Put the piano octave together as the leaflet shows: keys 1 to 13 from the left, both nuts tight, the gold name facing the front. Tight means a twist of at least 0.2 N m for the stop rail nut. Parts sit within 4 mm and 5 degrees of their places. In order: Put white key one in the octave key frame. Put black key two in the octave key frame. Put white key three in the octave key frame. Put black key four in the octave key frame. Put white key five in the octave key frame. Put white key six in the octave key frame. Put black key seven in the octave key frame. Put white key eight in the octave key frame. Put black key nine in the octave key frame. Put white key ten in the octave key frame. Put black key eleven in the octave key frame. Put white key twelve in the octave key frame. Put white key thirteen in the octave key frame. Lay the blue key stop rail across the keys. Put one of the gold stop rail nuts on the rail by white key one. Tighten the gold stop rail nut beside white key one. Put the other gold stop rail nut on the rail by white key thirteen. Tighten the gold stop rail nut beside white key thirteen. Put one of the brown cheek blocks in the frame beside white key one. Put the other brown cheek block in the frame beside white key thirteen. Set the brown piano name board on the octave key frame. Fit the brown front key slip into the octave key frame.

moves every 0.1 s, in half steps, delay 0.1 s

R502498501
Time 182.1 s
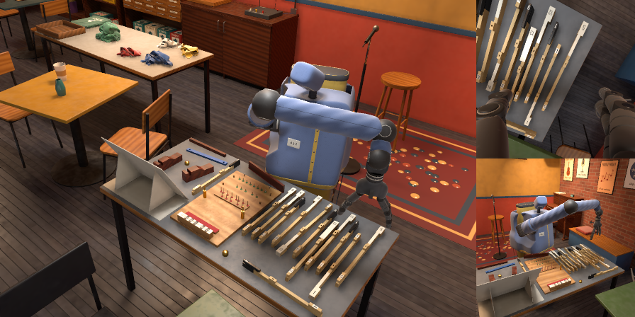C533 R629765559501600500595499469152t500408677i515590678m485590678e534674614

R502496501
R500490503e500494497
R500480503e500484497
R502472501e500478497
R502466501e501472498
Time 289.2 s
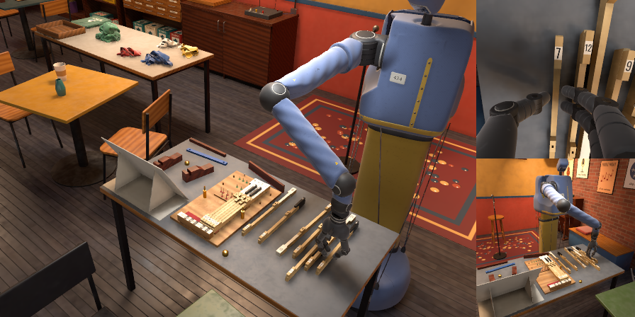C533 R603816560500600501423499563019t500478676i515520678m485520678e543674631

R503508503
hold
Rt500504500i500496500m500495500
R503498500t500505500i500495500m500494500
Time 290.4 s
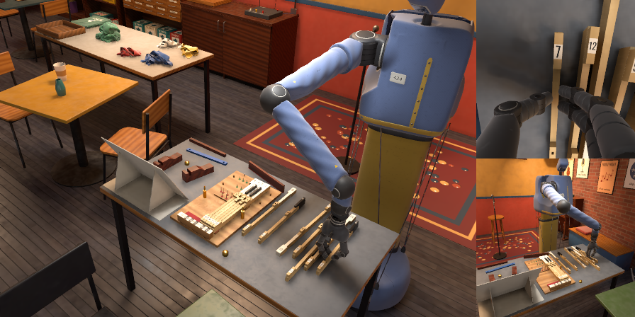C533 R603818560500600500423500563007t500484676i515513678m485514678e543676631

hold
R502482501
R502464501
R502440501
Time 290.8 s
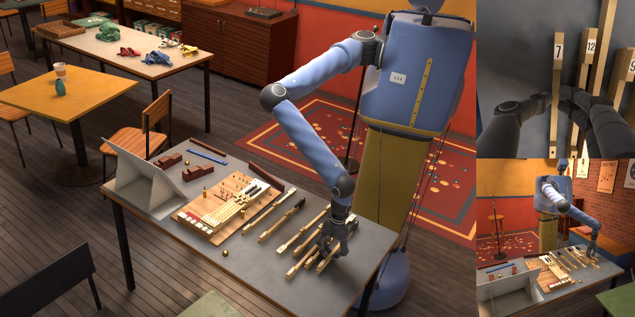C533 R603816560500600500423500563006t500485676i515513678m485513678e543675631

R502424501
R503434500e492462503
R503456500e498474499
R504478501e500486497
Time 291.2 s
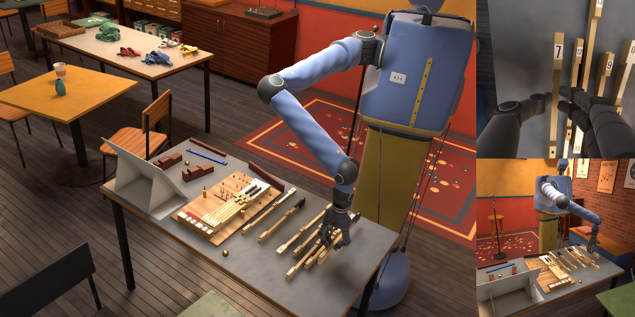C533 R603803561500600500423500563006t500485676i515513678m485513678e540667632

R503492500e500500500
Re501504498
hold
hold
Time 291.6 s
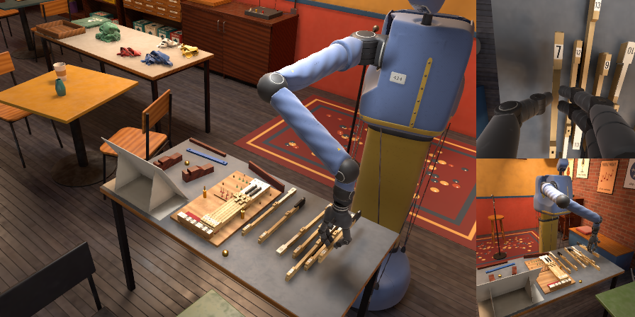C533 R603801560500600500423500563006t500485676i515513678m485513678e540665632

hold
hold
R491496508
R473494516
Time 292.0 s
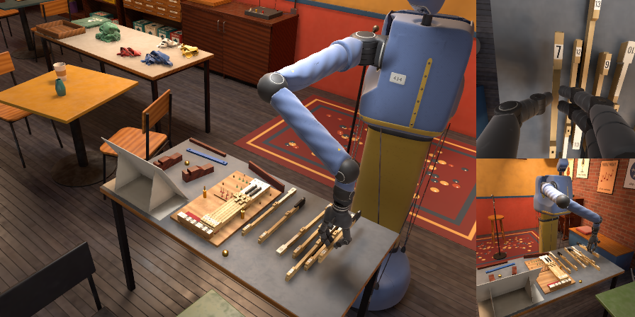C533 R603801561500600500423500563006t500485676i515513678m485513678e540665632

R448490529
R425486541
R409484550
R400484554499500502500
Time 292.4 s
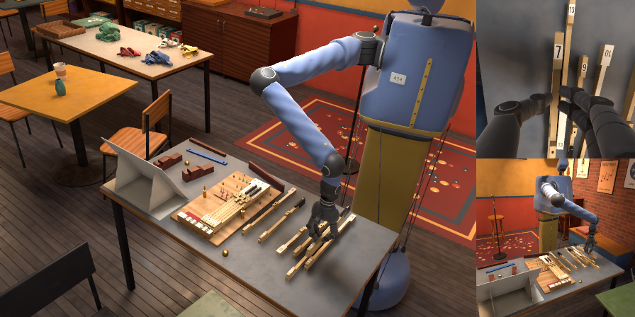C533 R589799568500600500423500563006t500485676i515513678m485513678e533663641

R398484554e452478580
R396484556500502503500
R396482556
R398484557
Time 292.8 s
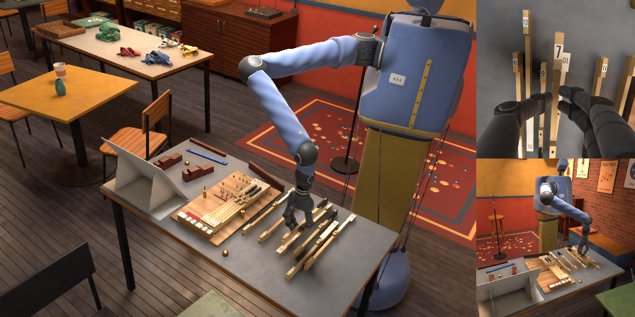C533 R565796580498600499423499564006t500485676i515513678m485513678e522658660

R399484555502500501500
R398484554500500503500e473484577
R398484554e476484577
R398484554500500503500e479488577
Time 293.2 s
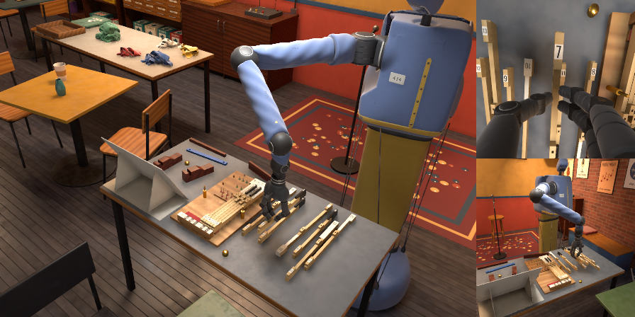C533 R542793592497600499423499564006t500485676i515513678m485513678e514655680

R398484557e479494579
R396480556e484494576
R396482556500502503500e488492569
R399484555e492494562
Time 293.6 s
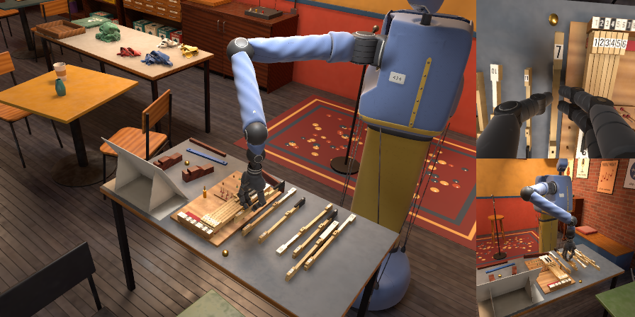C533 R518791605497600499423498564006t500485676i515513678m485513678e510652698

R398482554500500503500e493496560
R400484554500500503500e495500554
R402484552e495496551
R411492547500500503500e497504540
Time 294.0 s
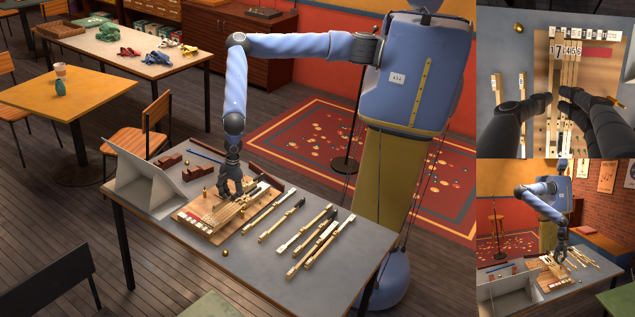C533 R495788617495600498423498564006t500485676i515513678m485513678e508650713

R433516535e498512514
R458538524e498520496
R482540511e498520487
R497530503e499518486
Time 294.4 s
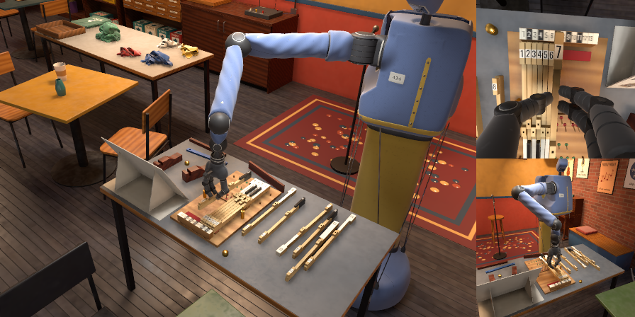C533 R482792624495600498423497564006t500485676i515513678m485513678e508652718

R504512501e498510490
R503500503499502502500e500504494
hold
hold
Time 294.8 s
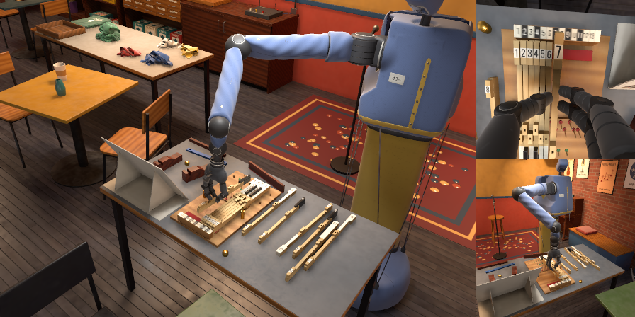C533 R481796625494600498424497565006t500485676i515513678m485513678e508654717

hold
hold
R504494498
hold
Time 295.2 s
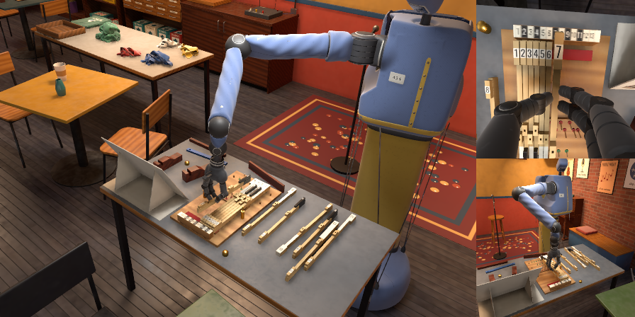C533 R481797625494600498424497565006t500485676i515513678m485513678e508654717

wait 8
R503496503
hold
hold
hold
hold
hold
hold
R503504500500498500500
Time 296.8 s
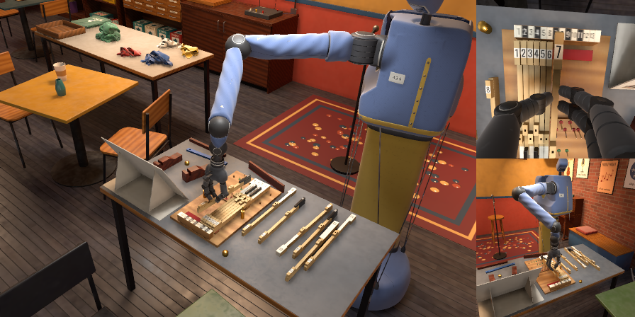C533 R481797625494600498424497565006t500485676i515513678m485513678e508654717

R504512498
R504514501
R504512501
R506508500
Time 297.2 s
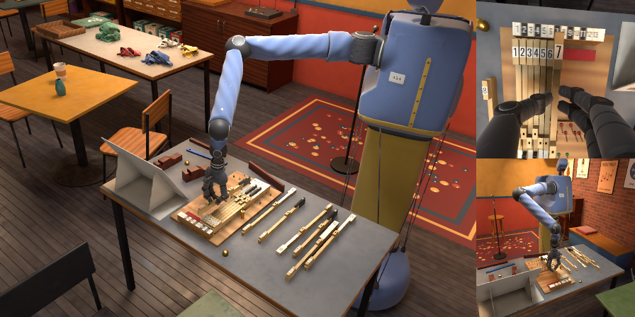C533 R482800624494600498423497564006t500485676i515513678m485513678e508655716

R507504498
R504506498
R502510501
R503512503
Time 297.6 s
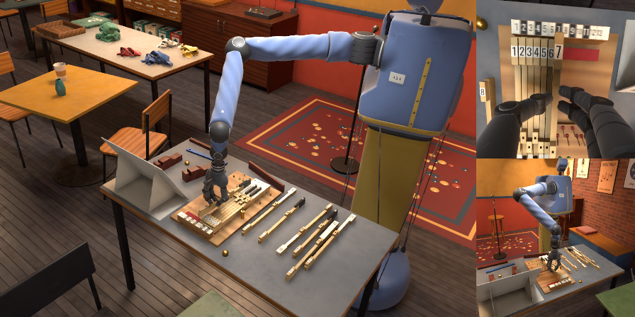C533 R482802624494600498423497564006t500485676i515513678m485513678e508656715

R503512503
R502508501
R502504501
R503504500
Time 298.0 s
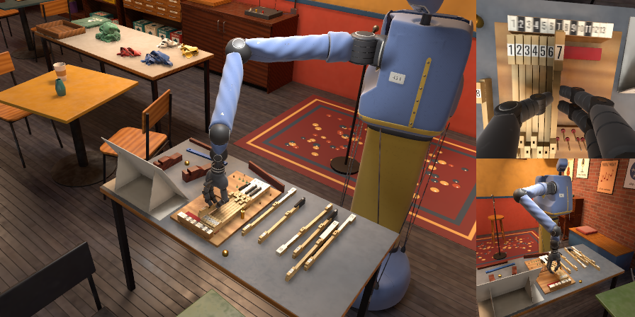C533 R482805624494600498423497564006t500485675i515513677m485514678e508657714

hold
Rt500521490i500482492m500480491
hold
R502510501
R503538500500502500500
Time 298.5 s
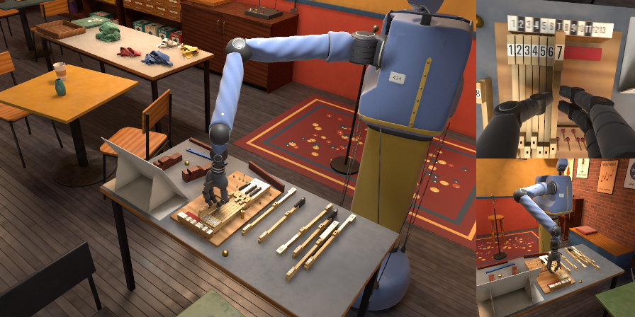C533 R482805624494600498423497564006t500485675i515513677m485514678e508658714

R503568500
R502558501
R498554506
R497500500500500500500
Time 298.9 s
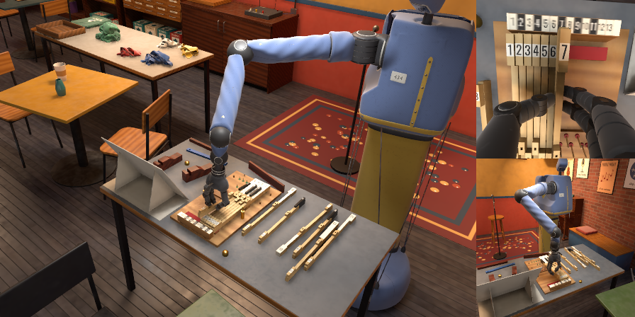C533 R483808623495600496424498565005t500490671i515518678m485518679e508660712

hold
hold
hold
hold
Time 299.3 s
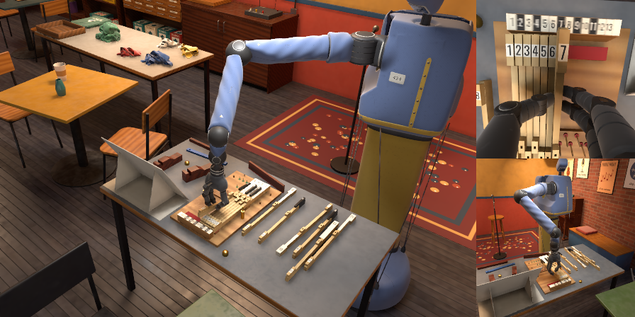C533 R482807623496600497424500565006t500489673i515517678m485517679e508660713

R500498500
R497496503
R497496503
R496496502500502503500
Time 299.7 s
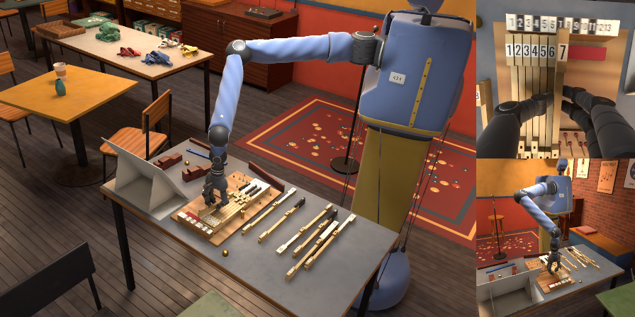C533 R482807623496600497424499565006t500488673i515516678m485517679e508659714

hold
Rt500519491i500481492m500479491
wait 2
Rt500510496i500490496m500489496
R499498502t500500501i500499500m500499500
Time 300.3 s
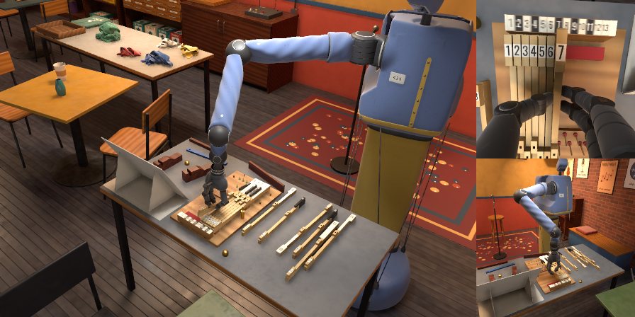C533 R482807624495600497424498565006t500487674i515516678m485516679e508659714

Rt500498500i500501500m500501500
Rt500498500i500503500m500503500
R500500500t500497499i500504499m500504499
hold
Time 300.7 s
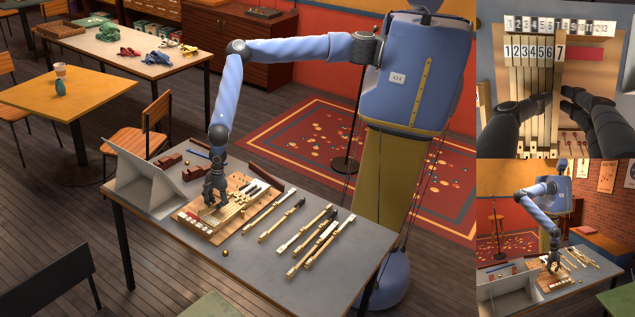C533 R481807624495600497424498565010t500485675i515517679m485517680e508659714

Rt500498500i500502500m500502500
hold
hold
Rt500498501
hold
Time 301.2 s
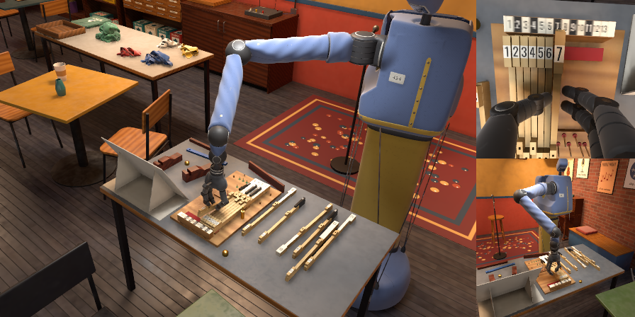C533 R481807624495600497424498565015t500483674i515521678m485521679e508659714

hold
hold
hold
R504494501t500495502i500502500m500503500
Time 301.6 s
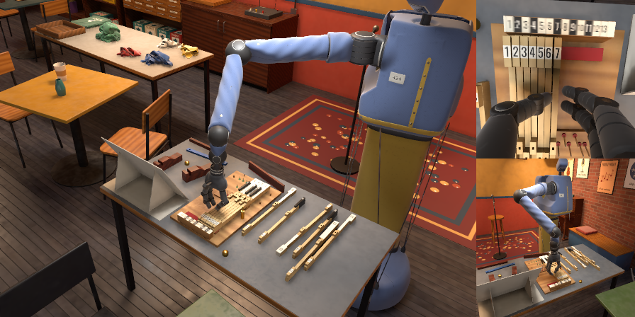C533 R481807624495600497424498565016t500483674i515521678m485521679e508659714

R506490500t500492503
R506484500t500493502m500502499
R504478501t500498501m500500499
R503472500
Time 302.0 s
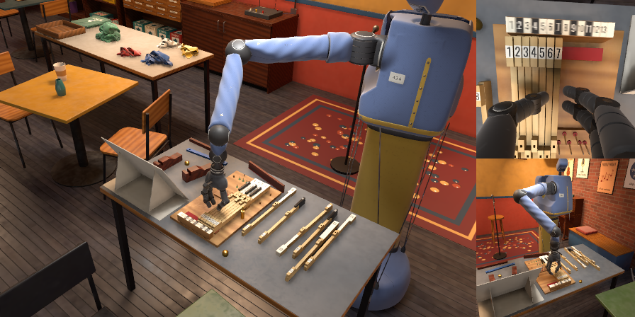C533 R482805623495600497424498565025t500476676i515522678m485523679e508659715

R502472501
R502482501
R503492500
hold
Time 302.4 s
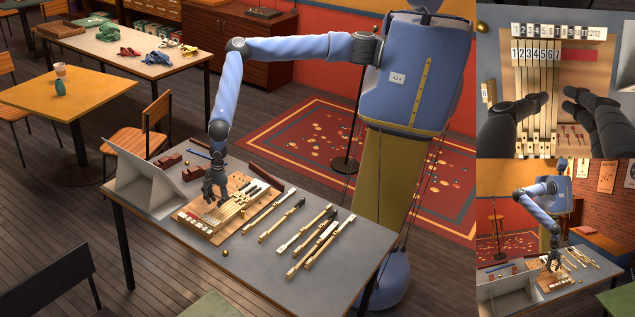C533 R482801624494600497424498565024t500476677i515523678m485523678e508657717

R503496500
hold
hold
hold
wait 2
